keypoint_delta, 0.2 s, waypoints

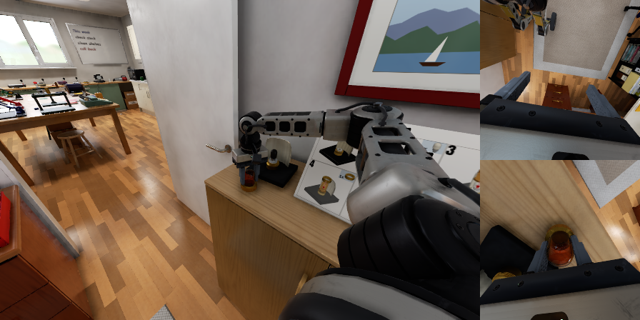R 33 364 490, 0 100 1, -93 0 -38, 42. L -366 -9 -202, 0 100 0, -70 0 -72, 110. Base. Head -46 30. Camera 400, 0 50 87, 100 0 0

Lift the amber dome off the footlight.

R500501500520500508480500492 L500500500 B500500500
